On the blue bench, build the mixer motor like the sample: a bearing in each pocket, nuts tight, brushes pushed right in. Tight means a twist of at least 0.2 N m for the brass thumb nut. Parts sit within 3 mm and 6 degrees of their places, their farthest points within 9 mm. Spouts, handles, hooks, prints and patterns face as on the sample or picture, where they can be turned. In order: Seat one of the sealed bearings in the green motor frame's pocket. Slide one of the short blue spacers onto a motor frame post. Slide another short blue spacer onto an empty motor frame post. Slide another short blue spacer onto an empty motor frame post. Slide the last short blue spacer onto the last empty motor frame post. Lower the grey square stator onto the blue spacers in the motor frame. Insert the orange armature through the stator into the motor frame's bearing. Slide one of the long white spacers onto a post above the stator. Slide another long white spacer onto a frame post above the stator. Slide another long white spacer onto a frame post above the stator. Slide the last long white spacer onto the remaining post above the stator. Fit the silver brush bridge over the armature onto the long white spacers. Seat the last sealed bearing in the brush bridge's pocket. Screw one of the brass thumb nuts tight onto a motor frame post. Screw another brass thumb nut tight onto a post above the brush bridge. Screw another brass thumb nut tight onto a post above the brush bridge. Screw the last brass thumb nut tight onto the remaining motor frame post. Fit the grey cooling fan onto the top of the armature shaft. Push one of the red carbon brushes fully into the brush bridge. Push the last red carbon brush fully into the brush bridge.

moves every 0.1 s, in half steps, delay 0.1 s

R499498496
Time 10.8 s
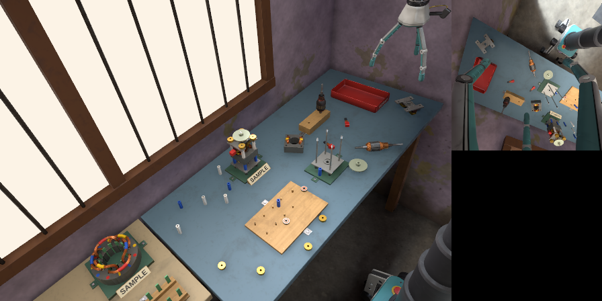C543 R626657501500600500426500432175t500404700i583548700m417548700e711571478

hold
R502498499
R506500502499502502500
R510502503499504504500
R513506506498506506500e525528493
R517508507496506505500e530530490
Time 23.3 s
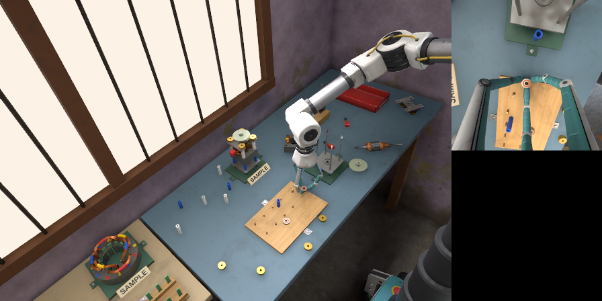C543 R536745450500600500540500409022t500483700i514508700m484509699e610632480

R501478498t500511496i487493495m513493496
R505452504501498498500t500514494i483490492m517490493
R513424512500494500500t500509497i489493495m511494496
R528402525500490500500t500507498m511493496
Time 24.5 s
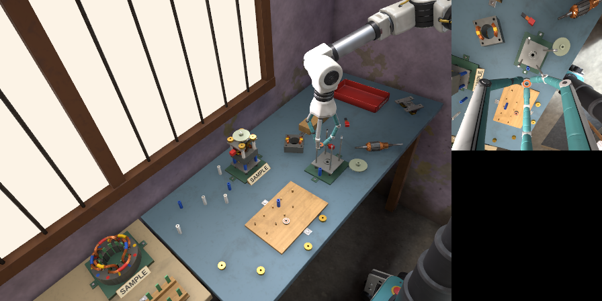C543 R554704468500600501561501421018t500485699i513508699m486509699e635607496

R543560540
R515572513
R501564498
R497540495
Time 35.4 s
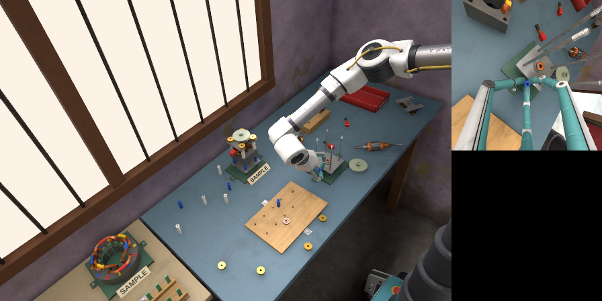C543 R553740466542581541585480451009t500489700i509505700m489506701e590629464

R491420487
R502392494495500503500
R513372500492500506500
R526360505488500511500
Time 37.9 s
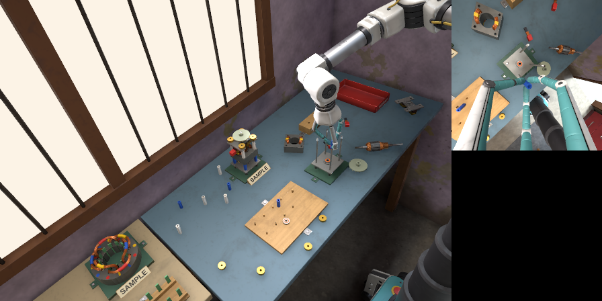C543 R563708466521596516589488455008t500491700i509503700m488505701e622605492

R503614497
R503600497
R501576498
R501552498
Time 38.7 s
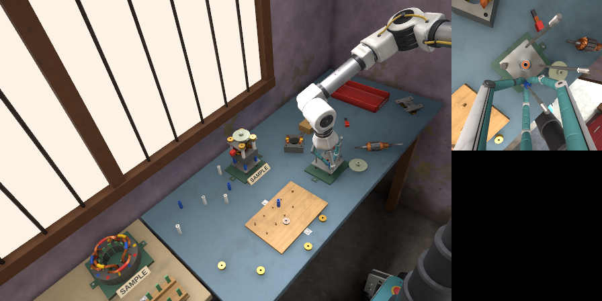C543 R563733466521596516589488455008t500490700i508503700m488505701e618620488

R501506498
R501512498
R501512498
R501506498
hold
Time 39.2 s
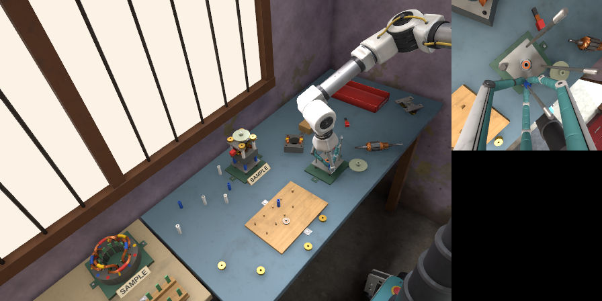C543 R563735466521596516589488455008t500490700i508503700m488505701e618621488

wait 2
Rt500501500i500501500m503498499
R501494496t500499500i500500501m500500501
R497480495i501500500m499500500
R494462492t500499500i501501500m499501500
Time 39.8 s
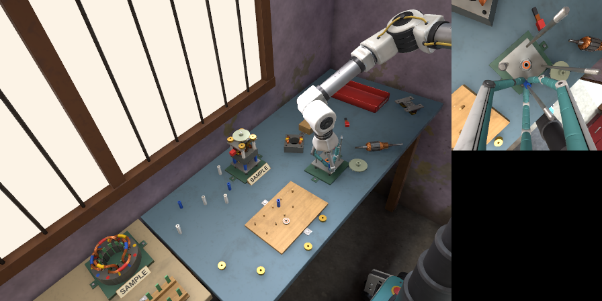C543 R563735466521596516589488455010t500489700i509503700m487505701e618621488

R486434485t500498499i502501499m498501499
R480410482t500497500i503502500m498502500
R474382476t500493500i507505499m494504499e489436503
R467372469t500492500i506506498m496504499e484428499
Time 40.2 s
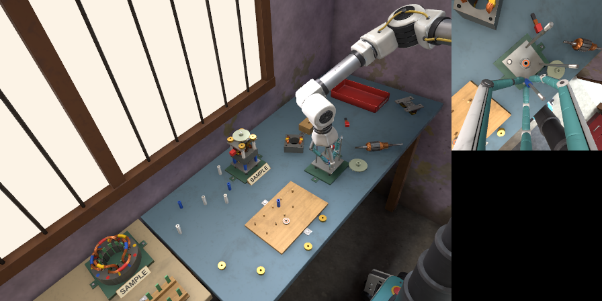C543 R561726465521596517589489455017t500487700i514505701m485507701e617617489

R447400459497502503500i502505497
R426446447494506507500t500498500i495502497m500501500
R405502434490510512500i486498496m501500500
R392540427490512514500i484499497
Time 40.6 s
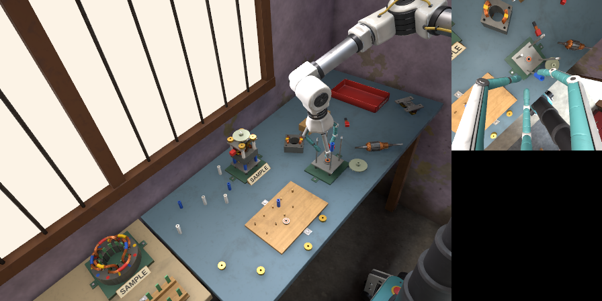C543 R554709460519597515588490454038t500479700i532511700m481510700e613607488

R389566430491512516500i496498501
R388572434491512516500
R390574434491512518500
R394572435489512517500i501499500
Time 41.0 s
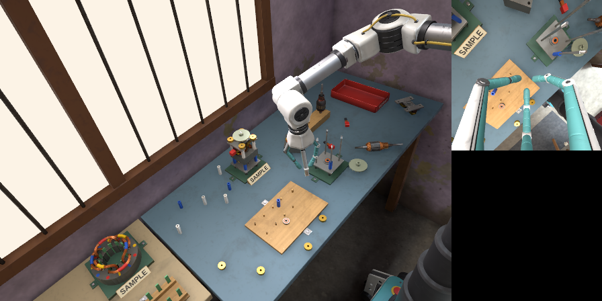C543 R534718447512599508586494449028t500479700i517511699m482510700e601617478

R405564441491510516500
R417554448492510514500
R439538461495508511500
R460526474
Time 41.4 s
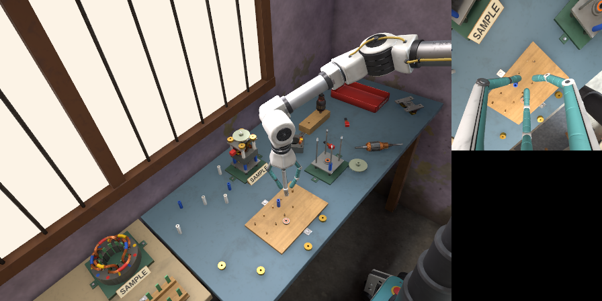C543 R516730437504600501582498443029t500479700i518510699m482510700e591627467

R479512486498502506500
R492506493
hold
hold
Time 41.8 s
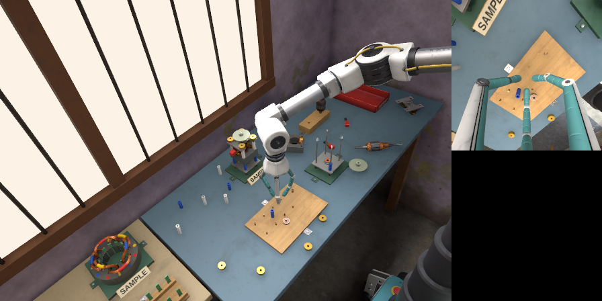C543 R510734433501600500581499441029t500479700i518510699m482510700e589630463

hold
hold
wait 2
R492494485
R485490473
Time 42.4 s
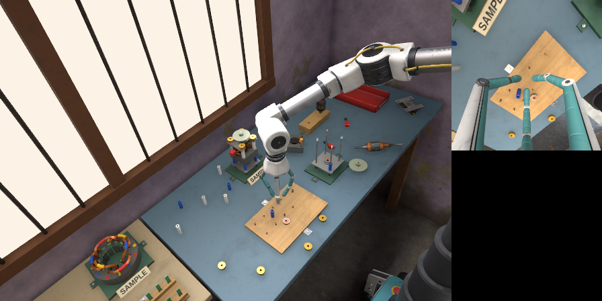C543 R510734433500600500581500441029t500479700i518510699m482510700e589630463

R472492452
R466496444502500501500
R468502445
R477502458
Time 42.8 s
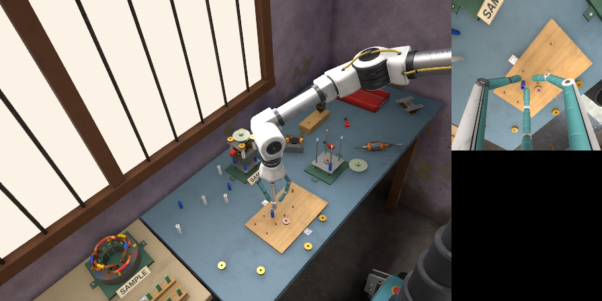C543 R506733426500600500581500441029t500479700i518510699m482510700e585631458

R488502476
hold
hold
hold
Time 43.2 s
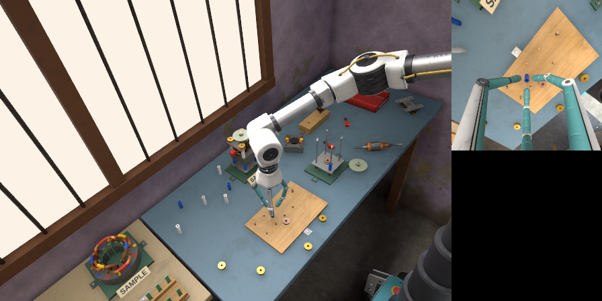C543 R503734422500600500581500441029t500479700i518510699m482510700e582631453

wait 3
R501514498
R501530498
R501542498
R501540498
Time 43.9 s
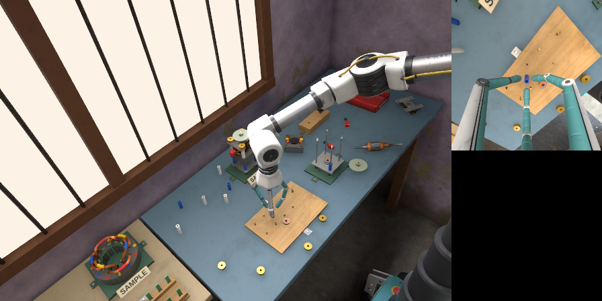C543 R503736422500600500581500441029t500479700i518510699m482510700e582633452

R502528499
hold
hold
hold
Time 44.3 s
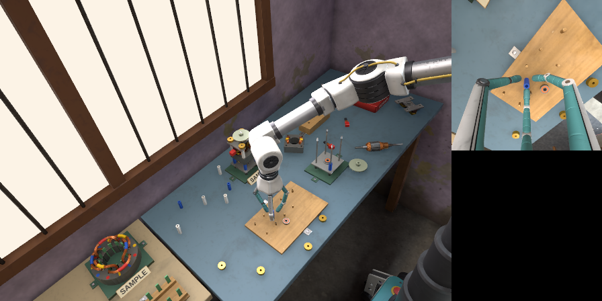C543 R503741422500600500581500441029t500479700i518510699m482510700e582636450

Rt500502501i498499501m502499501
hold
Rt500503501i498499501m503498501
Rt500504500i497499501m504498500
Rt500505499i497498500m504497499
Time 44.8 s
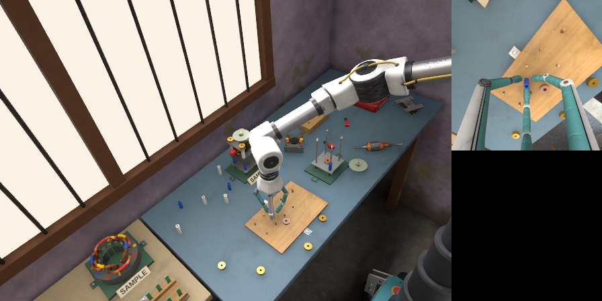C543 R503742422500600500581500441024t500482701i516509700m484509701e582636450

Rt500505499i496498500m505497499
Rt500505499i496497499m505497499
Rt500504499i496498499m504498499
Rt500503499i496498499
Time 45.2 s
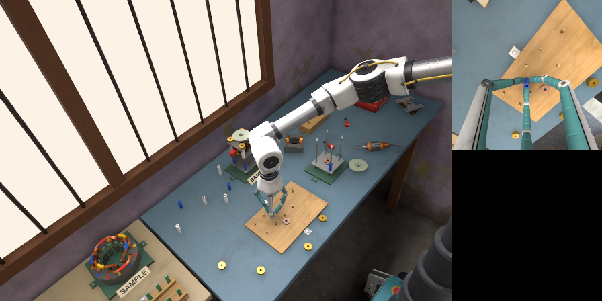C543 R503741422500600500581500441013t500488700i512507700m490506700e582636450

Rt500504499i496498499m504498499
Ri496498499
Rt500503500i496498499
Rm504497499
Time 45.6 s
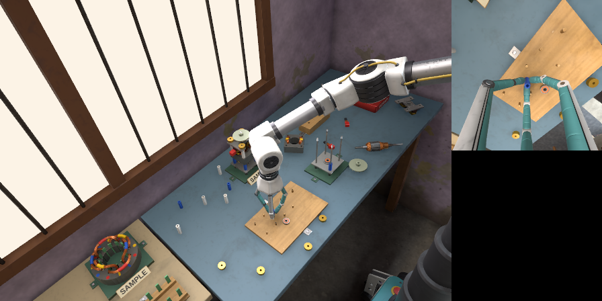C543 R503741422500600500581500441010t500490700i511506700m491506700e582636450

R501496498t500503500i495497499
R501482498t500504499m505496498
R504466501
R516448515
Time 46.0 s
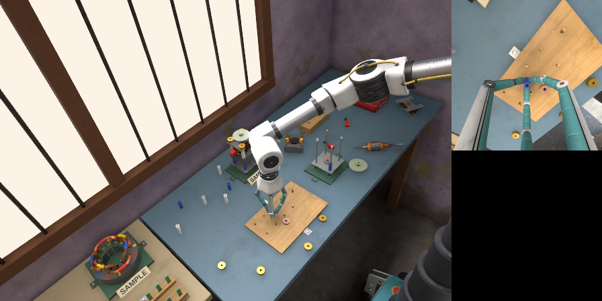C543 R503741422500600500581500441009t500490701i510506701m491505700e582636450

R533438535
R555432560
R570430579
R584430591
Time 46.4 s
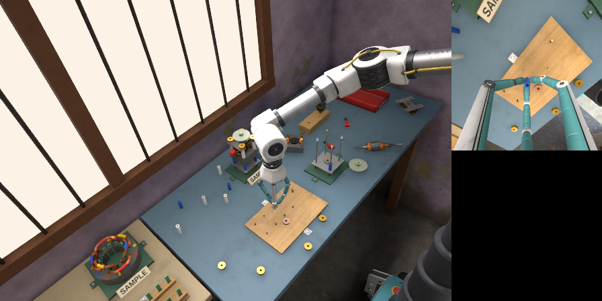C543 R508731427500600500581501441009t500490700i511506701m491505700e586629460

R587432594
R589432595
R587432594
R587432593e596450572
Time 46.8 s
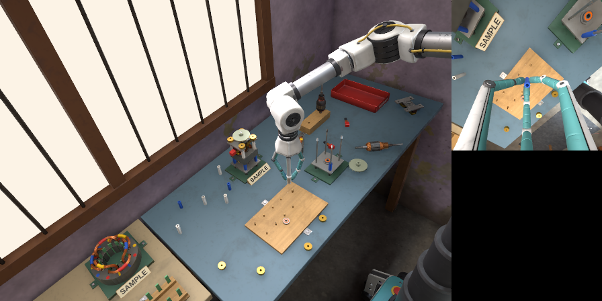C543 R523720444499600500581501441009t500490700i511506701m491505700e602621478

R585432592e600448565
R584434591
R582436589
R574446580
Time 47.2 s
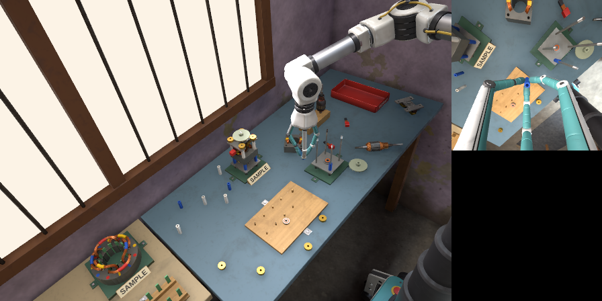C543 R538708461499600500581501441009t500490700i511506701m491505700e619612490

R565458569
R548476550
R533490535
hold
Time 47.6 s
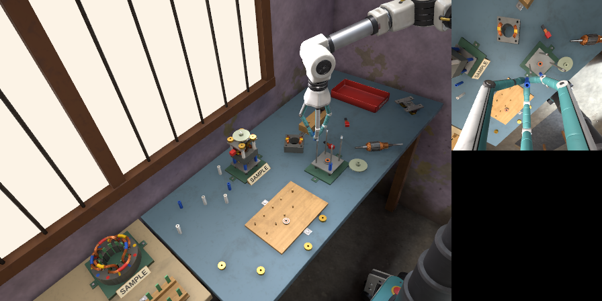C543 R550700474499600500581501441009t500490700i511506701m491505700e634607496

R507498506
hold
hold
hold
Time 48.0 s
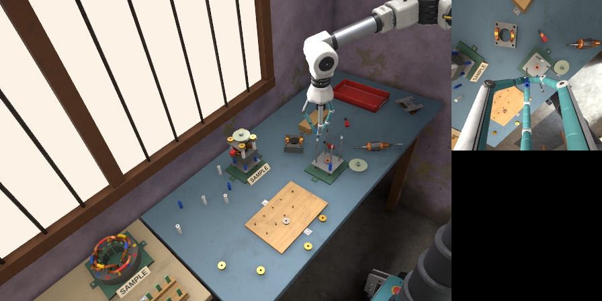C543 R552700477500600500581500441009t500490700i511506701m491505700e637607497

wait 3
R498506493504500499500
R496514493507500498500
R497522491
R500532494
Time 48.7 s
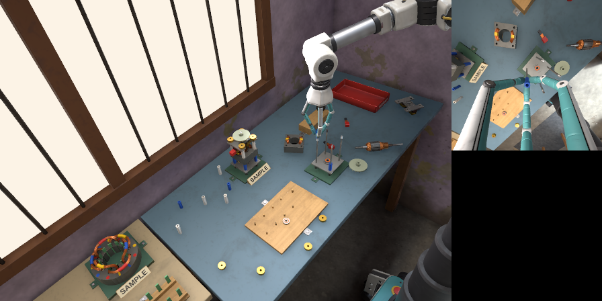C543 R552702476501600502581501441009t500490700i511506701m491505700e635607496

R501550496
R501572498
R499596498
R499612498
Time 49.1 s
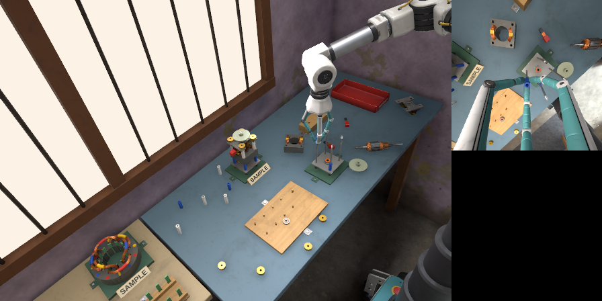C543 R552712476501600503581501441009t500490700i511506701m491505700e634611496

R501610496
R501596496e485546487
R501570496e488532490
R499546498e492520493
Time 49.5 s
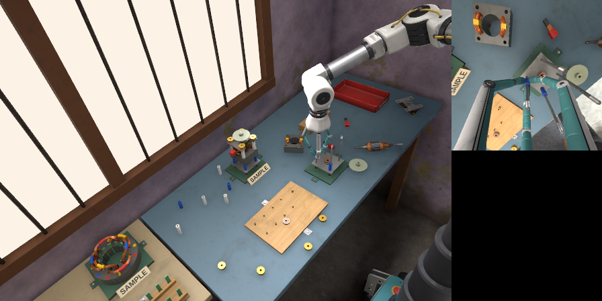C543 R552730476501600503581500441009t500490700i511506701m491505700e631621493

R501524496e501518496
R501508498e502510499
hold
hold
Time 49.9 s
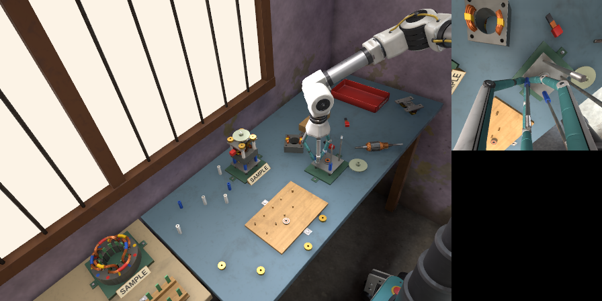C543 R552735476501600503581501441009t500490700i511506701m491505700e630624492

hold
Rt500501499i498498499m501499500
R499494498t500501500i499499500m501500500
R499480498t500499500i501500500m499500500
R499462498t500499500i501501500m499500500
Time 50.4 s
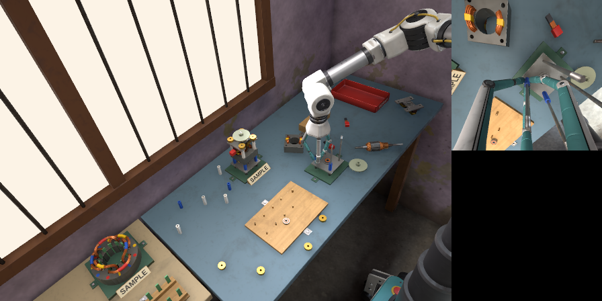C543 R552735476501600503581501441010t500489700i511506701m491505700e630624492

R499434498t500498500i502501500m498501500
R499408498t500498500i502502500m498501500
R494382500t500494500i504503500m496503500
R487364502t500491499i507504499m492505499
